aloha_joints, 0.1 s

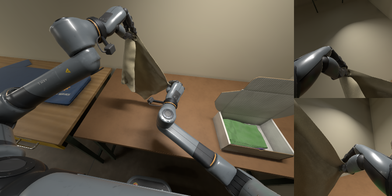R joints 18 23 -51 106 -62 -72 121, 586 -49 235, 89 17 -43, 44 -61 66, 0, tips 16 40 125, 24 51 125, 6 50 126, -13 48 121. L joints 31 70 -16 135 26 -43 57, 580 138 484, 71 -32 -63, -57 25 -78, 0, tips 16 -34 124, 24 -49 124, 6 -52 127, -13 -48 121. Torso joints 714. Base. Head 9 49. Camera 127 12 626, 65 10 -75, 15 -99 0
[0.542, 1.223, -0.281, 2.361, 0.459, -0.758, 0.994, 0.00, 0.016, -0.034, 0.124, 0.024, -0.049, 0.124, 0.006, -0.052, 0.127, -0.013, -0.048, 0.121, 0.311, 0.407, -0.894, 1.853, -1.088, -1.257, 2.119, 0.00, 0.016, 0.040, 0.125, 0.024, 0.051, 0.125, 0.006, 0.050, 0.126, -0.013, 0.048, 0.121, 0.714, 0.000, 0.000, 0.000, 0.151, 0.852]

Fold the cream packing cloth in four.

[0.469, 1.281, -0.242, 2.364, 0.530, -0.699, 0.961, 0.00, 0.019, -0.057, 0.116, 0.023, -0.038, 0.120, 0.006, -0.043, 0.122, -0.012, -0.048, 0.121, 0.300, 0.516, -0.873, 1.944, -1.001, -1.179, 1.977, 0.00, 0.019, 0.061, 0.117, 0.023, 0.041, 0.121, 0.006, 0.042, 0.122, -0.013, 0.048, 0.121, 0.715, 0.000, 0.000, 0.000, 0.151, 0.852]
